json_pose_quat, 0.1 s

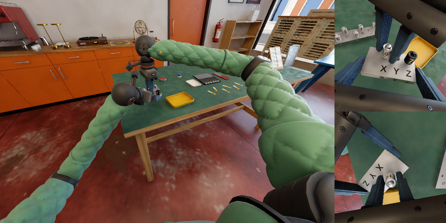R 704 -109 981, 0 0 -100, 97 25 0, 24. L 674 -101 962, 66 -53 -53, -63 -78 0, 100. Camera 144 -28 1298, 72 -23 -65, -31 -95 0
{"right": {"position": [0.704, -0.109, 0.981], "rotation": [0.001, -0.613, -0.790, -0.002], "gripper": 0.024}, "left": {"position": [0.674, -0.101, 0.962], "rotation": [0.161, 0.826, -0.291, 0.456], "gripper": 0.100}}

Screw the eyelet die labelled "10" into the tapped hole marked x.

{"right": {"rotation": [0.001, -0.614, -0.790, -0.002], "gripper": 0.000}, "left": {"position": [0.674, -0.100, 0.964], "rotation": [0.162, 0.824, -0.290, 0.459], "gripper": 0.090}}
